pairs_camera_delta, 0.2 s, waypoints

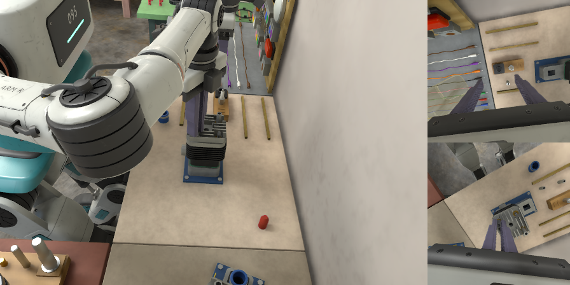R -41 -33 715, -8 71 70, 58 -54 61, 10. L 19 -234 953, -8 70 71, -2 71 -71, 86. Base. Camera 644, 8 -71 -70

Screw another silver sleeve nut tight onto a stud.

R: position x=+0 y=-1 z=+1 rotation rx=-0.6 ry=+4.9 rz=+5.0 grip=-10 | L: position x=+0 y=+0 z=+0 | base forward=+0 left=+0 turn_left=+0.0
